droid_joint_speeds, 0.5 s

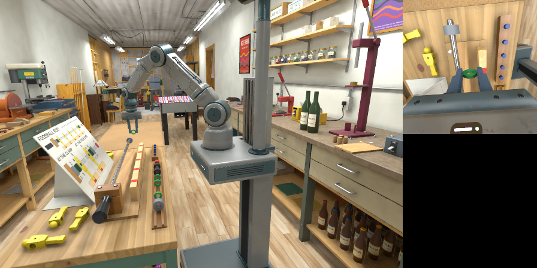R joints 34 40 -17 91 14 52 38, 453 -399 146, 0 1 -100, -100 7 0, 29. Torso joints 590. Base. Camera 408 988 457, -25 -93 -25, -96 27 -3

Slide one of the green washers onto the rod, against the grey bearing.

[0.30, 0.49, 0.01, -0.96, 0.03, 0.46, -0.11, 1.00, 0.000, 0.000, 0.000, 0.000]
